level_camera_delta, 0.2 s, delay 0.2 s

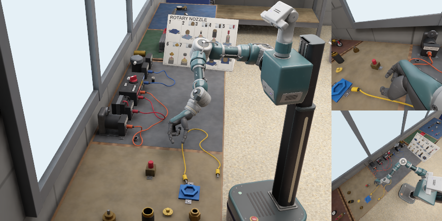R 55 1037 1466, 1 73 -68, -100 4 3, 16, tips 15 25 125, 15 69 126, 6 43 74, -10 40 66, -21 39 59. Base. Camera 1128, 0 52 86, 100 0 0

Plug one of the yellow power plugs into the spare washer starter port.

R523528407499479504499i500500500m500500500r500500500l499500499 B500500500
